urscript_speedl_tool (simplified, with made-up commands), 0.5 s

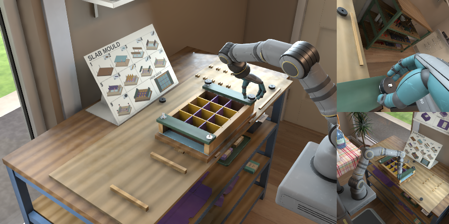R 322 764 1240, 0 100 -1, 100 0 1, 36, tips 12 15 105, 20 64 105, 6 64 105. Base. Camera 879, 0 56 83, 100 1 0

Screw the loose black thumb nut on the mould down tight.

speedl(in_tool([0.000, 0.000, 0.000, -0.01, 0.00, -0.85]), a=5)
rq_move(141)
set_thumb([0.000, 0.000, 0.000])
set_index([0.000, 0.000, 0.000])
set_middle([0.000, 0.000, 0.000])
set_base([0.000, 0.000, 0.000])
